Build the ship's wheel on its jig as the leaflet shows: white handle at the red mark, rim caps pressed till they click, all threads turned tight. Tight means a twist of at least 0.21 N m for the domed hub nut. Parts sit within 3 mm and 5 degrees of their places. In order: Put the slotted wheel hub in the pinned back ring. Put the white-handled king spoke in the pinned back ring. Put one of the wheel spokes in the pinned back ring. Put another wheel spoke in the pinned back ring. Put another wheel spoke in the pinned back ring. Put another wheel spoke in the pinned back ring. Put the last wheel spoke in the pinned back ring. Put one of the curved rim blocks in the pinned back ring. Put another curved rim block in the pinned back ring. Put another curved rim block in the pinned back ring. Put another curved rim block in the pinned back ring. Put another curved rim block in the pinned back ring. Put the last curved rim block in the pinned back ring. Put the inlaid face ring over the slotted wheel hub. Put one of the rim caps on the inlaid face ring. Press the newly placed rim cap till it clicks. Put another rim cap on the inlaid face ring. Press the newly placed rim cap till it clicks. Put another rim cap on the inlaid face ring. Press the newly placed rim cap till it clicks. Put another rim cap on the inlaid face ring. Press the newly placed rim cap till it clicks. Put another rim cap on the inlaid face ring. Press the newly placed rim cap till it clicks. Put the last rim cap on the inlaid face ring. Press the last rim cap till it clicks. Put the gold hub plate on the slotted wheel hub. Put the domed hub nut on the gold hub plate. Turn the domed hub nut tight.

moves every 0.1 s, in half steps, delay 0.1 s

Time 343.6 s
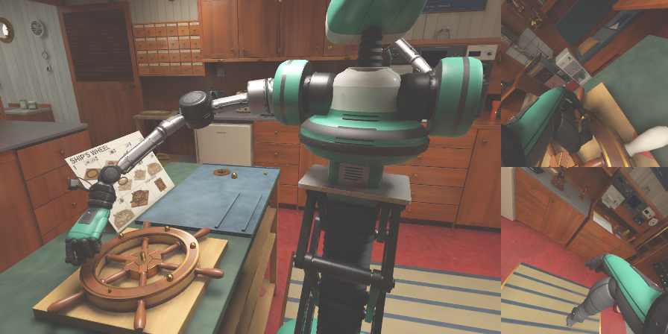C520 R636523593499600500542500591096t515488623i521606624m504606625r487607622l472604602e655521505 L395619409499600496523504597003t517467606i518441608m507455563r490457556l478458551e457537488

hold
hold
L499504504499500497500
L496508509498500495500
L497510507
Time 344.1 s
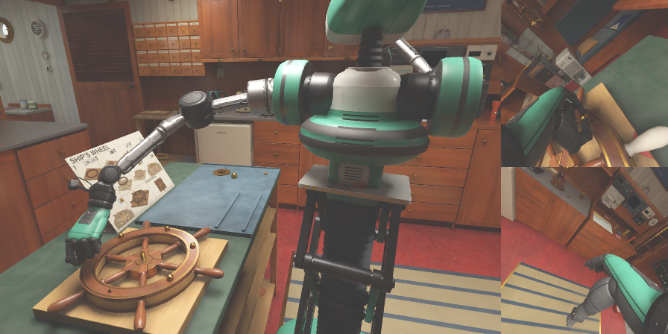C520 R636523593499600500542500591096t515488623i521606624m504606625r487607622l472604602e655521505 L395620409500600496523504597003t517467606i518441608m507455563r490457556l478458551e457538488

L499510502
L501506496
L502504494
L502504494
L503504497
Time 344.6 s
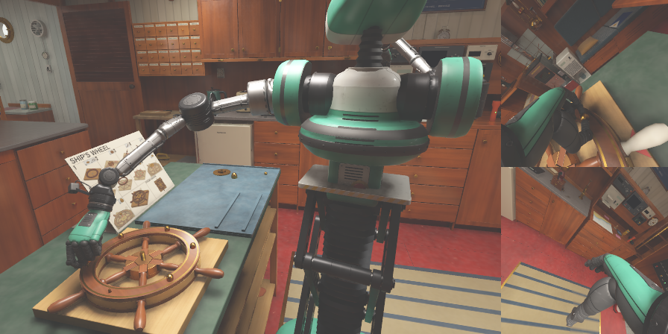C520 R636523593499600500542500591096t515488623i521606624m504606625r487607622l472604602e655521505 L394622409501600495524504597003t517467606i518441608m507455563r490457556l478458551e457539487

L503504497
L501506498
L501506498
L500504500
L500506500
